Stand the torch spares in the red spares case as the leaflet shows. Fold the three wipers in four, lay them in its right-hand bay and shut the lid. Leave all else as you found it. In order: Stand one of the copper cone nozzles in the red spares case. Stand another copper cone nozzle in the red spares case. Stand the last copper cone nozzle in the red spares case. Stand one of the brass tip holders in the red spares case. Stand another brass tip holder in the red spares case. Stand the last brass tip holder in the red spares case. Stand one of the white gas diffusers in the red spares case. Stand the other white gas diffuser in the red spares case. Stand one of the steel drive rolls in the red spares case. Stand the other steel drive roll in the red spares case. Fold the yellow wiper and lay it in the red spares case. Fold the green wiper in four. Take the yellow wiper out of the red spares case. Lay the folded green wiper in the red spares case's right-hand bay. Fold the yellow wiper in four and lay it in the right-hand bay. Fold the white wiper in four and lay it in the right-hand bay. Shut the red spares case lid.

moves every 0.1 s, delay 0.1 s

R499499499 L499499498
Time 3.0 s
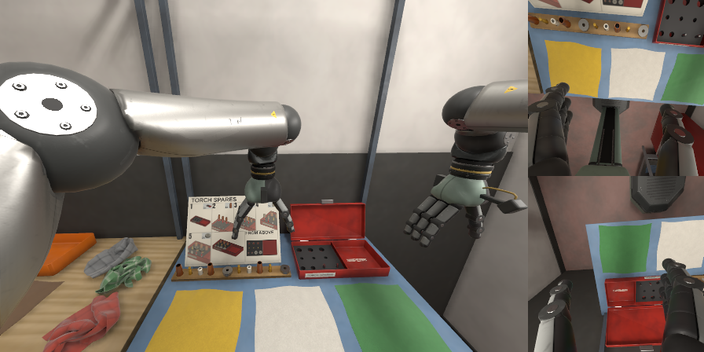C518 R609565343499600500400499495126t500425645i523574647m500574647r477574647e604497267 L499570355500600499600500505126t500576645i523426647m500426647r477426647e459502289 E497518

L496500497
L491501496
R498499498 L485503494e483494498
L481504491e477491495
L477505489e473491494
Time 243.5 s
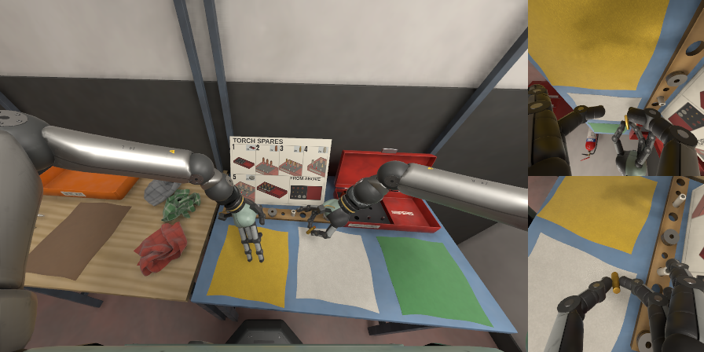C545 R545646331449586494468487594008t500486645i523578645m500511647r477580645e632562284 L496639325548588492517500599028t500524629i523401633m500478631r477397629e398539309 E500545

R506499499502495493500e495492508 L478488494501507506500e498481494
R507498498502495493500 L480490494502507506500i500496497
R507498498502495494500 L482492495503507505500
R507499499502495494500 L482494495502508503500
R506499499502495493500 L482494494502508503500i500499499
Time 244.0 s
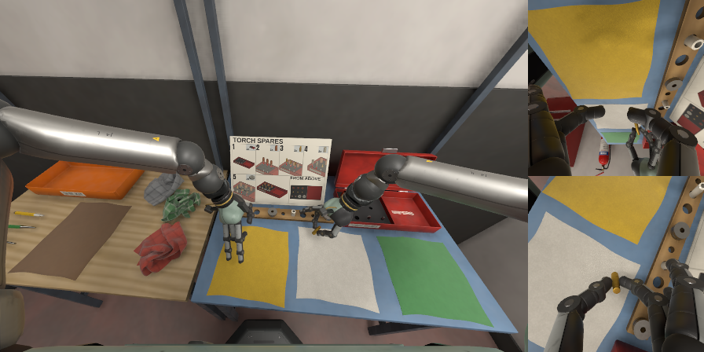C545 R550646331459591494458487590008t500486645i523578645m500511647r477580645e630558287 L485633322537592490530499595028t500524629i523398630m500478631r477397629e396531305 E500545

R506499498502495493500 L481494495502508503500
R507498498502495494500 L480495494502508504500
R507498498502495494500 L481495494503508504500
R507499499502495493500 L482495493503508503500
R507499499502495493500 L482494494503508503500
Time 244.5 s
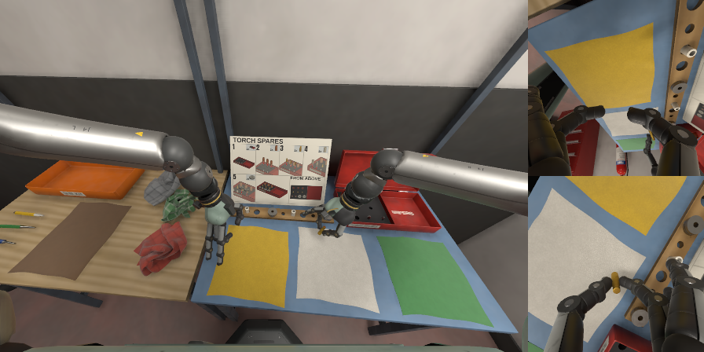C545 R554646331471596494448490585008t500486645i523578645m500511647r477580645e628556290 L475631319530595489545496589028t500524629i523398629m500478631r477397629e392527301 E500545

R506499499502494494500 L481494494502508504500e491501494
R507499498502494496500 L481494494502508504500
R509499498503493497500 L481495494502508503500
R510499498503492497500 L482494494503508503500
R510499498502492498500 L482494493503507504500
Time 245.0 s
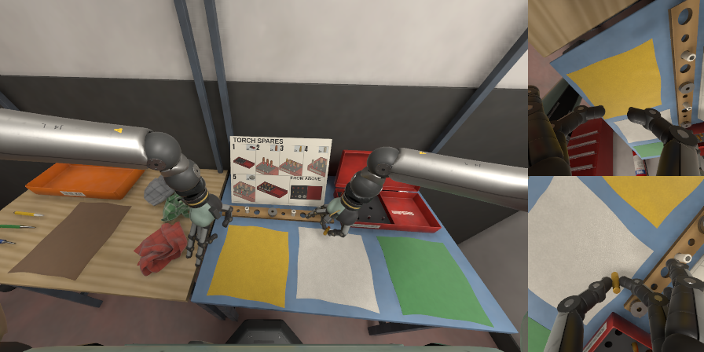C545 R559646331480598496437491577008t500486645i523578645m500511647r477580645e628555290 L465628316523597489558496581028t500524629i523398629m500478631r477397629e387525296 E500545

R509499499502493498500 L481494493502508504500
R510499499502493498500 L481494494502508503500e492500492
R510499499503493498500 L481495494503508503500e489505492
R509499499503493498500 L481495494503508503500e490503491
R509499498502492498500 L482495494502508504500e492498492
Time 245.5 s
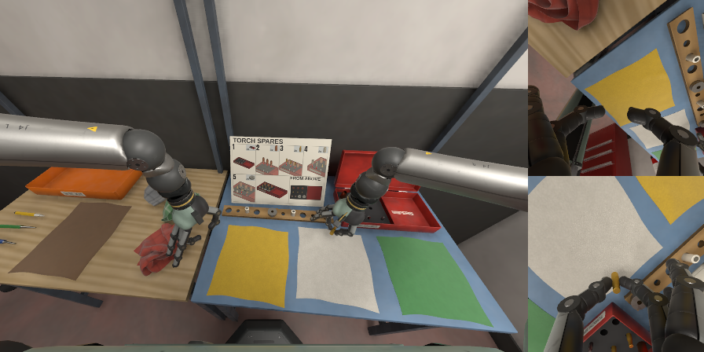C545 R564646331484599498427490567008t500486645i523578645m500511647r477580645e630554288 L454626314515598492570495571028t500524629i523398629m500478631r477397629e381525290 E500545

R510499498502492498500 L482494493502508504500
R510499499502493498500 L482494494503507504500
R509499499502493498500 L482495494502507503500
R508499499503493498500 L483495494502507503500
R507499499503494498500 L485495494502507503500
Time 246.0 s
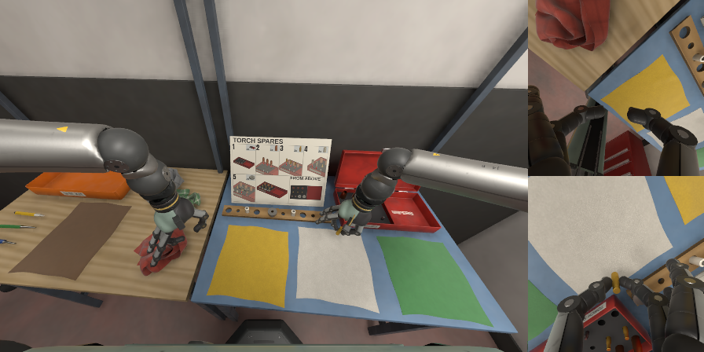C545 R570646331488599499417491556008t500486645i523578645m500511647r477580645e631554285 L444623311508599494580497560028t500524629i523398629m500478631r477397629e376524284 E500545

R507499499502494499500 L486496495502506503500
R507499499501494499500 L487496496502505503500
R507499499501495499500 L488496496502505502500
R506499499502496499500 L489497496501505502500
R505499498502497499500 L489497495501504502500
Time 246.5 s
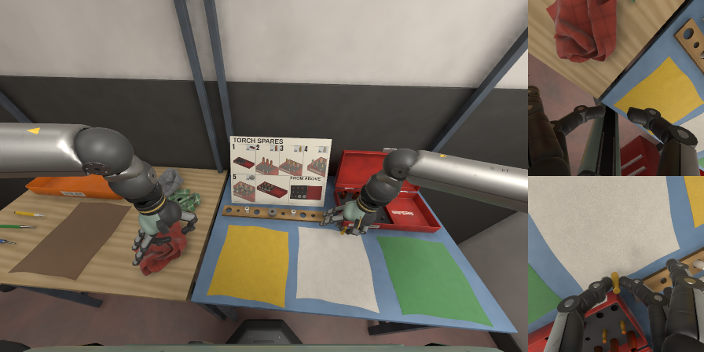C545 R574646331490600502412491546008t500486645i523578645m500511647r477580645e633553283 L437621309503600498586498551028t500524629i523398629m500478631r477397629e373524279 E500545

R504499499501497499500 L491497496501504502500
R504499499501497499500 L493497497501503501500
R503499499501497499500 L494498497501502501500
R503499499501498499500 L494498497501502501500
R502499499500498499500e500496502 L495498498501502501500
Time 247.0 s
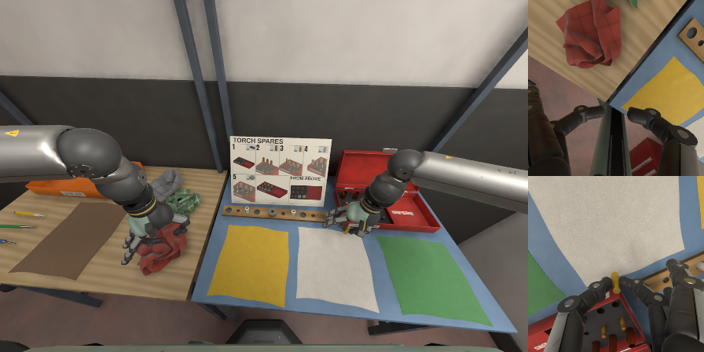C545 R576646331492600504409491541008t500486645i523578645m500511647r477580645e634553282 L433620307501600499589500546028t500524629i523398629m500478631r477397629e371525276 E500545

hold
R500499499
hold
hold
hold
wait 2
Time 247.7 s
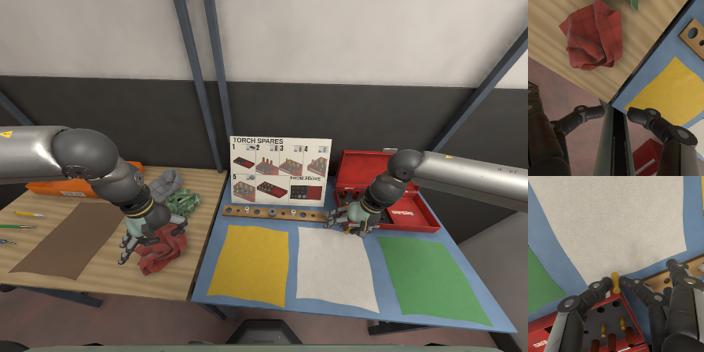C545 R576646331492600503409492540008t500486645i523578645m500511647r477580645e634552282 L432620307500600500589500545028t500524629i523398629m500478631r477397629e371525276 E500545

hold
L501499499
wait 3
R502499500
R505498501
R508497503
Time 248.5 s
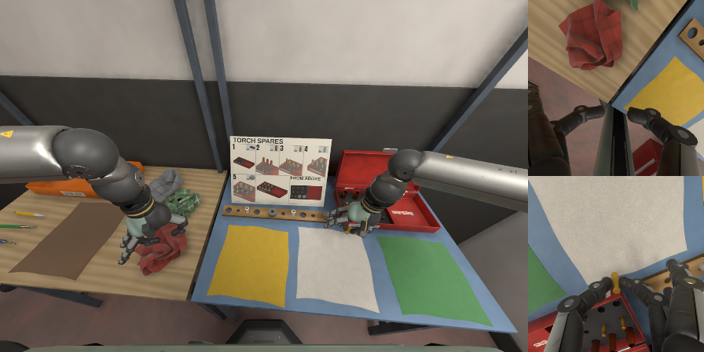C545 R577646331492600503409492540008t500486645i523578645m500511647r477580645e634552281 L432620307500600500589500545028t500524629i523398629m500478631r477397629e371525276 E500545

R510496503
R513496504
R515496505
R516496506
R519495508
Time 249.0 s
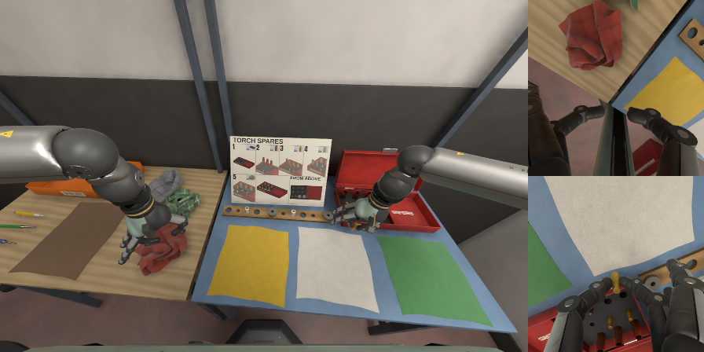C545 R585644334492600503409492540008t500486645i523578645m500511647r477580645e636552279 L432620307500600500589500545028t500524629i523398629m500478631r477397629e371525276 E500545

R520495510
R520495511501499500500
R516496510501495500500
R512498508500491500500
R510499508500490499500
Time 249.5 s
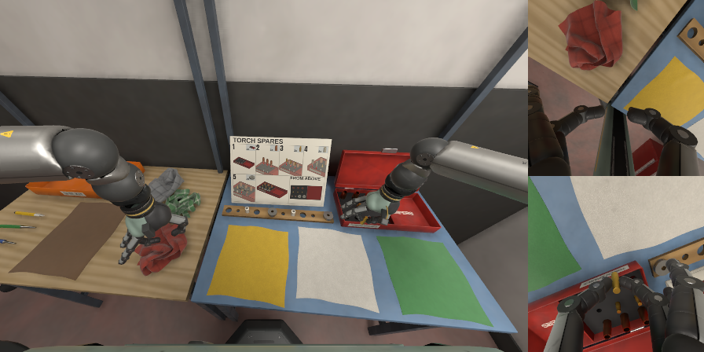C545 R594642340492600503406491533008t500486645i523578645m500511647r477580645e636552277 L432620307500600500589500545028t500524629i523398629m500478631r477397629e371525276 E500545

R510499509501489499500
R510498510501489500500
R511499510500489500500
R511499510500489499500e494495510
R511499511500490499500
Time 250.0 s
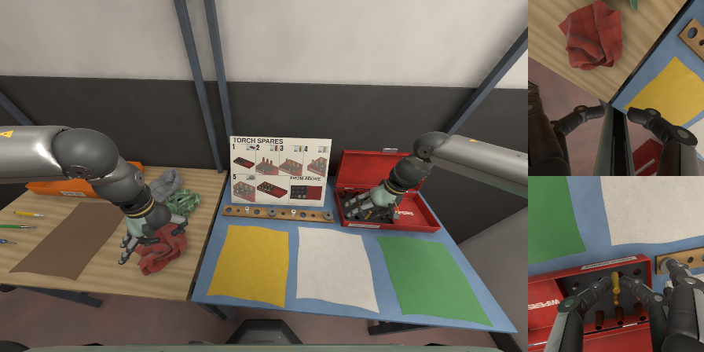C545 R600643346492600502401492513008t500486645i523578645m500511647r477580645e634551280 L432620307500600500589500545028t500524629i523398629m500478631r477397629e371525276 E500545

R510499511500490500500
R510499510500489500500
R511499510501489500500
R511499511501490499500
R511499511501490499500
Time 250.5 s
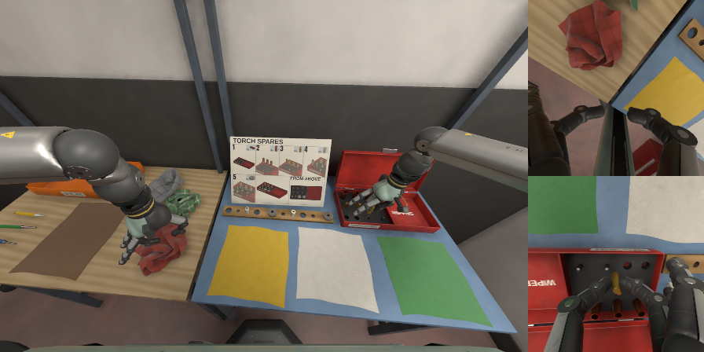C545 R606643352492600500401492493008t500486645i523578645m500511647r477580645e632550285 L432620307500600500589500545028t500524629i523398629m500478631r477397629e371525276 E500545

R510498511500489500500
R511498511500489500500
R510499510500490499500m500490496r500499500
R509500508501490499500
R507500507501490500500
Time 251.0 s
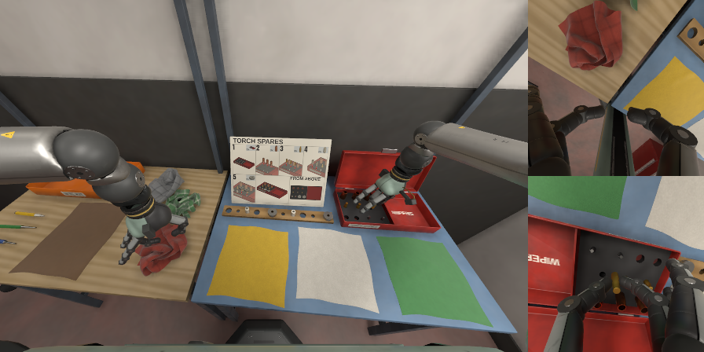C545 R612643359492600499404492473008t500486645i523578645m500511647r477578645e628549289 L432620307500600500589500545028t500524629i523398629m500478631r477397629e371525276 E500545

R507502507500491500500
R507505507500494500500
R506509507 L499500499
R505512506
R503512504
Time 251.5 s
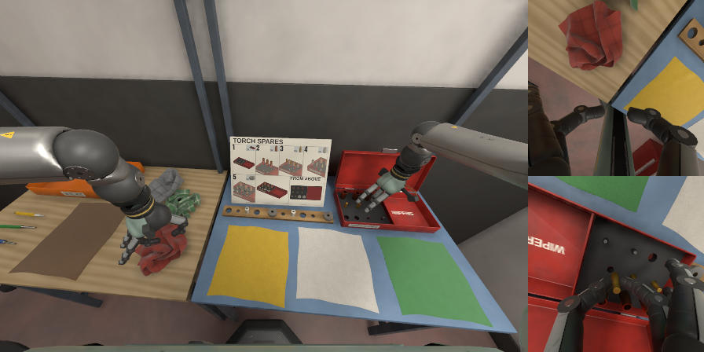C545 R615647363492600498407492464008t500486645i523578645m500512647r477578645e624551294 L432620307500600500589500545028t500524629i523398629m500478631r477397629e371525276 E500545

R502510502
R501508501
R500505501
R500502500
hold
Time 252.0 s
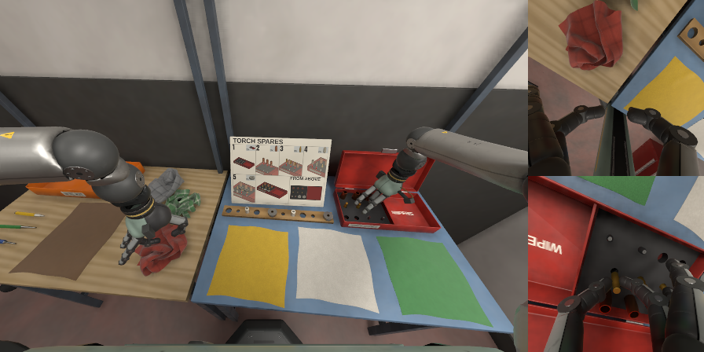C545 R616651364492600498407492464008t500486645i523578645m500512647r477578645e623553296 L432620307500600500589500545028t500524629i523398629m500478631r477397629e371525276 E500545

hold
R500499498500499500500
hold
R499498499
hold
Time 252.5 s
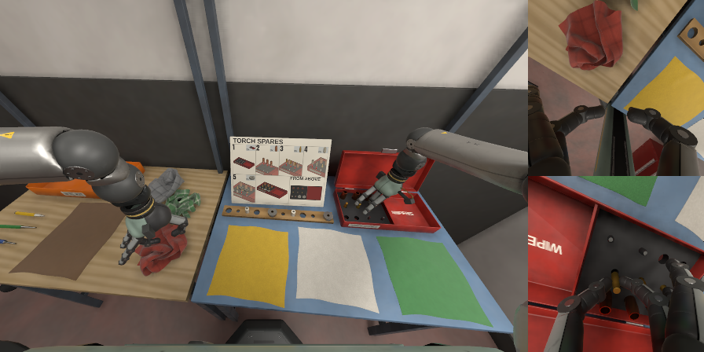C545 R616652364492600498407492463008t500486645i523578645m500512647r477578645e623553296 L432620307500600500589500545028t500524629i523398629m500478631r477397629e371525276 E500545

hold
R499500499
R499501499
R499502499
R499503499
R500503499
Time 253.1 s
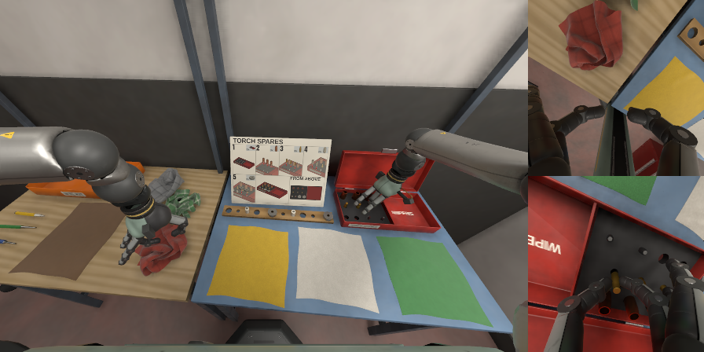C545 R616653364492600498407492463008t500486645i523578645m500512647r477578645e622554296 L432620307500600500589500545028t500524629i523398629m500478631r477397629e371525276 E500545

R500502499
R499502499
R499502499
R500502499
R500502499
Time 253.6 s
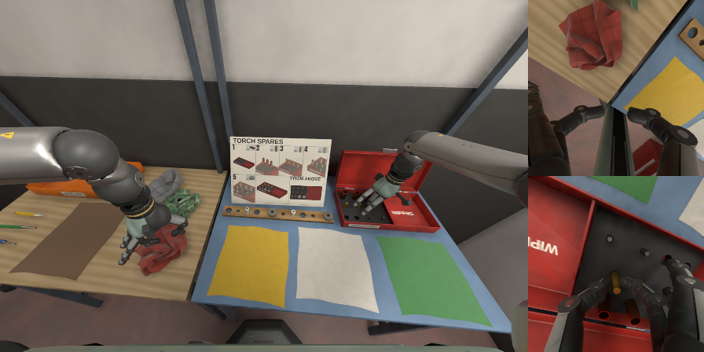C545 R616654365492600498407492463008t500486645i523578645m500512647r477578645e622555297 L432620307500600500589500545028t500524629i523398629m500478631r477397629e371525276 E500545

R500503499
R499503499
R499502499
R499502499
hold
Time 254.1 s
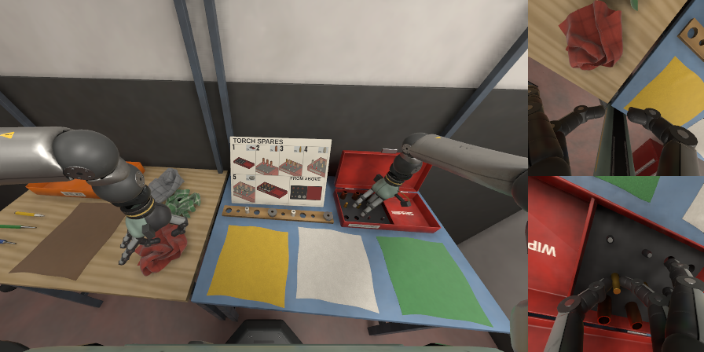C545 R616656365492600498407492463008t500486645i523578645m500512647r477578645e622556297 L432620307500600500589500545028t500524629i523398629m500478631r477397629e371525276 E500545

R500500499
hold
hold
hold
R499499499t500504498m500495498
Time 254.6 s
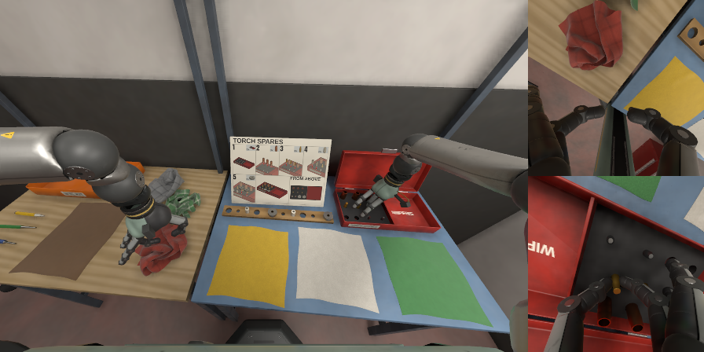C545 R616657365492600498407492463008t500486645i523578645m500512647r477578645e622556297 L432620307500600500589500545028t500524629i523398629m500478631r477397629e371525276 E500545

Rt500499500m500499500
Rm500501500
Rt500499500
Rt500499500m500501500
Rt500499500
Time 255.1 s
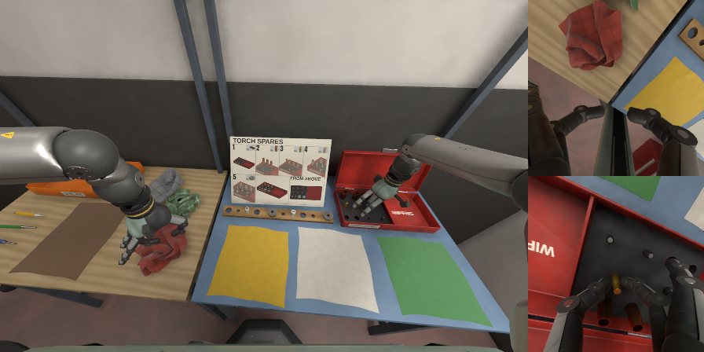C545 R616657365492600498407492463011t500485645i523578645m500514647r477578645e622556297 L432620307500600500589500545028t500524629i523398629m500478631r477397629e371525276 E500545

Rt500495500i500502499m500505500r500502499
Rt500493500i500513493m500507500r500512493
Rt500495500i500516491m500506499r500516491
Ri500515491r500516490
Ri500512491r500514490
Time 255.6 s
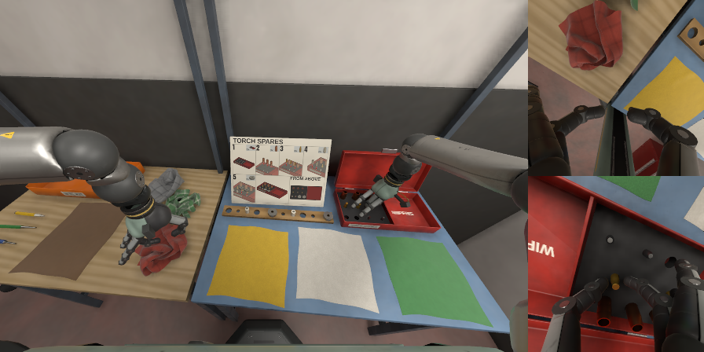C545 R616657365492600498407492463023t500479645i523592638m500520647r477592637e622556297 L432620307500600500589500545028t500524629i523398629m500478631r477397629e371525276 E500545

Ri500510492r500509493
Rr500507495
Ri500505496
hold
hold
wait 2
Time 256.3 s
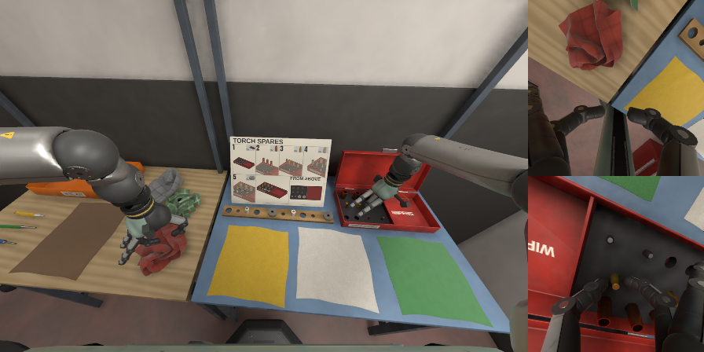C545 R616657365492600498407492463024t500479645i523603629m500520646r477602629e622556297 L432620307500600500589500545028t500524629i523398629m500478631r477397629e371525276 E500545

R500494499t500497500m500502500
R500489499
R499484499e500491501
R499481498e500488500 Le503497501
R496476498
